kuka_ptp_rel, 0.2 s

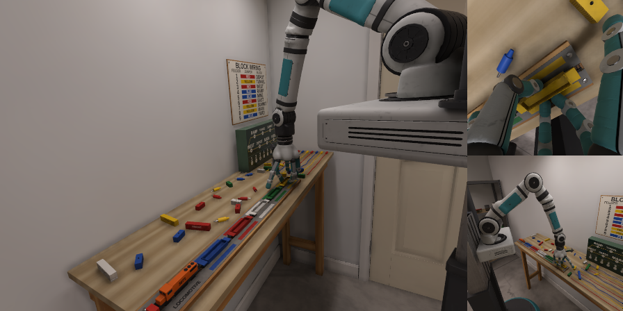R joints 10 46 116 -3 17 153, 498 -78 29, 0 -2 -100, -94 -34 0, 20, tips 0 -19 147, 103 -34 137, 10 14 147, -11 15 147, -103 -34 137. Torso joints 822. Base. Camera -109 619 370, 78 -57 -24, -60 -79 -9

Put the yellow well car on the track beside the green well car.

GRIP(21.6)
SET_thumb({thumb_x 0.0, thumb_y -5.2, thumb_z 1.6})
SET_middle({middle_x 0.8, middle_y 3.9, middle_z 1.1})
SET_ring({ring_x -1.1, ring_y 3.7, ring_z 1.1})
